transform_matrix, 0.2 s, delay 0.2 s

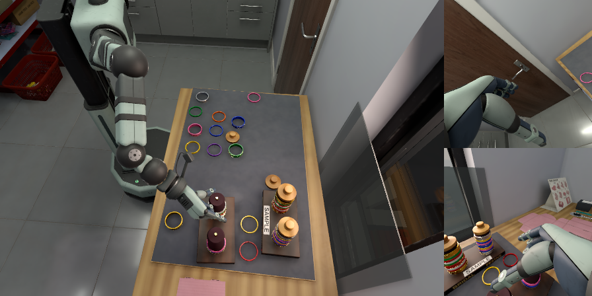R 355 -754 205, 74 10 -66, 15 -99 2, 57, tips 13 -9 103, 13 84 105, 5 37 62, -8 34 55. L 499 9 432, 0 0 -100, -100 0 0, 81, tips 13 10 103, 18 -89 104, 3 -89 105, -11 -90 102. Base. Camera 312 -1023 893, 11 55 -83, 98 -18 1
right matrix: 0.653 0.146 0.743 0.355 0.110 -0.989 0.097 -0.754 0.749 0.019 -0.662 0.205; gripper: 0.057; thumb: 0.013 -0.009 0.103; index: 0.013 0.084 0.105; middle: 0.005 0.037 0.062; ring: -0.008 0.034 0.055
left matrix: 0.000 -1.000 -0.001 0.499 -1.000 0.000 0.002 0.009 -0.002 0.001 -1.000 0.432; gripper: 0.081; thumb: 0.013 0.010 0.103; index: 0.018 -0.089 0.104; middle: 0.003 -0.089 0.105; ring: -0.011 -0.090 0.102
base: 0.000 0.000 0.000

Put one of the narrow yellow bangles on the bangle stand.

right matrix: 0.633 0.292 0.717 0.367 0.207 -0.956 0.207 -0.657 0.746 0.017 -0.666 0.173; index: 0.013 0.087 0.104
left matrix: 0.000 -1.000 0.000 0.499 -1.000 0.000 0.002 0.009 -0.002 0.000 -1.000 0.432
